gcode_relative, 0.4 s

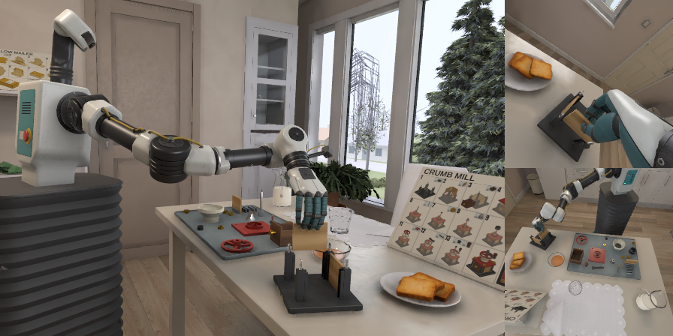R 307 -774 907, 0 -2 -100, -48 -88 2, 2, tips 16 39 124, 21 57 125, 4 55 125, -12 51 122, -28 53 109. Base. Camera -419 -1216 1143, 74 66 -12, 67 -75 3

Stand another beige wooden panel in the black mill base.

G91 G1 X0.1 Y-0.5 Z-8.1 A-0.4 B0.2 C0.0 S0.0
